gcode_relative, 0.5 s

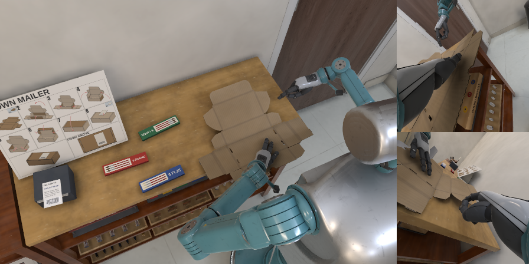R 545 -212 842, 10 33 -94, 27 90 35, 0, tips 33 78 94, 28 109 121, 5 40 64. L 336 42 782, 11 -11 -99, -69 71 -16, 30, tips 55 -104 74, 26 -144 97, 4 -153 101. Base. Camera -40 516 1964, 45 -23 -87, -40 -91 3

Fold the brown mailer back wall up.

T1 G91 G1 X27.3 Y-5.8 Z-20.5 A1.6 B-0.4 C-3.3 S0.0
T2 G91 G1 X0.1 Y-3.2 Z-34.8 A-3.8 B-3.8 C0.0 S19.7
T2 M100 (index) 0.4 1.1 1.1
